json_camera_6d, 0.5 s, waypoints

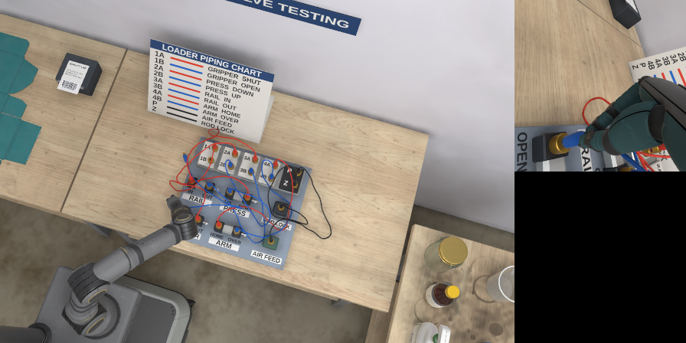R -256 123 1904, 7 24 97, -47 -85 24, 0, tips 14 31 106, 14 43 105, 5 37 56. Base. Camera 1957, 2 -29 -96
{"arm": {"position": [-0.256, 0.123, 1.904], "rotation": [-0.878, 0.475, -0.058, -0.474, -0.846, 0.243], "gripper": 0.000, "thumb": [0.014, 0.031, 0.106], "index": [0.014, 0.043, 0.105], "middle": [0.005, 0.037, 0.056]}, "base": [0.000, 0.000, 0.000]}

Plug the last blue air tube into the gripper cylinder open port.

{"arm": {"position": [-0.257, 0.128, 1.919], "rotation": [-0.878, 0.474, -0.065, -0.475, -0.845, 0.245], "gripper": 0.000, "thumb": [0.014, 0.042, 0.103], "index": [0.015, 0.035, 0.103], "middle": [0.005, 0.037, 0.056]}, "base": [0.000, 0.000, 0.000]}
